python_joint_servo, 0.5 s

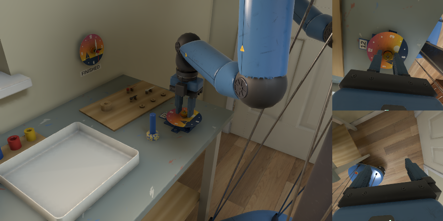R joints 5 13 94 4 -98 151, 546 -240 147, 16 5 -99, 43 -90 3, 94. L joints 2 -20 112 0 -92 128, 310 223 51, 0 0 -100, -77 -64 0, 33. Torso joints 750. Base. Camera -411 560 544, 80 -30 -53, -34 -94 2
right.servo_j([0.081, 0.223, 1.649, 0.062, -1.712, 2.632])
right.gripper.move(0.094)
left.servo_j([0.036, -0.347, 1.953, 0.002, -1.606, 2.227])
left.gripper.move(0.033)
torso.move(0.750)
base.move(0.000, 0.000, 0.000)

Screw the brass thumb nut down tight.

left.servo_j([0.034, -0.344, 1.951, 0.000, -1.610, 2.592])
left.gripper.move(0.020)
